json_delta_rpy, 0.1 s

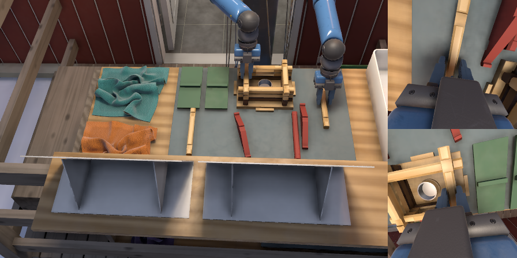R 387 -64 116, 26 0 -97, 0 -100 0, 19. L 452 236 42, 26 0 -96, 0 -100 0, 32. Base. Camera 1501 -99 1366, -56 -10 -82, -7 99 -7

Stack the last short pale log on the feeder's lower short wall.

{"right": {"position": {"x": -0.3, "y": -0.3, "z": -0.4}, "rotation": {"roll": 0.0, "pitch": 0.1, "yaw": 0.0}, "grip": 0.36}, "left": {"position": {"x": 0.2, "y": 0.0, "z": -1.7}, "grip": 0.00}}
